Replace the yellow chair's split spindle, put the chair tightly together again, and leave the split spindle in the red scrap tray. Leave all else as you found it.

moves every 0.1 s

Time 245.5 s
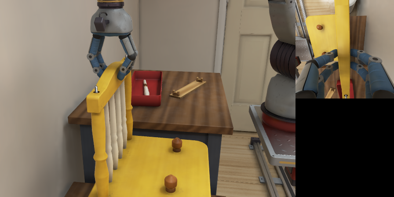C521 R480552428500600500401500516024t518479646i518519647m482519647r482479647e565456453

Rt500499500i500500499m500500499r500500499
Rt500496500i500504500m500504500r500496500
Rt500491500i500511500m500510500r500491500
Rt500492500m500510500r500491500
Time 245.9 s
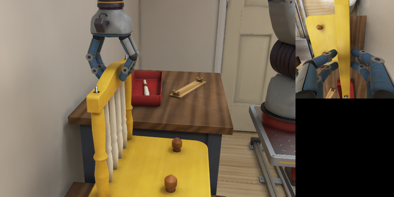C521 R480553428500600500401500516037t518473646i518525646m482525646r482474646e565456453

Rt500496500i500506500m500506500r500495500
R500498500
R500493500
R501486500t500501500i500498500m500498500r500501500
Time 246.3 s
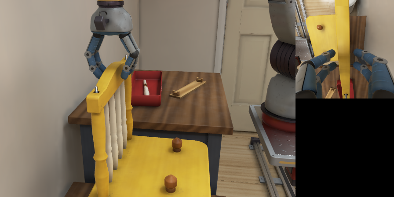C521 R480552428500600500401500516042t518471646i518529646m482529646r482471646e566456453

R505477501500498500500t500504500i500495500m500496500r500504500
R512473503499495500500m500496500
R527478507499490500500t500504500i500496500m500496500r500504500
R540489512500486500500t500504500i500496500m500496500r500504500
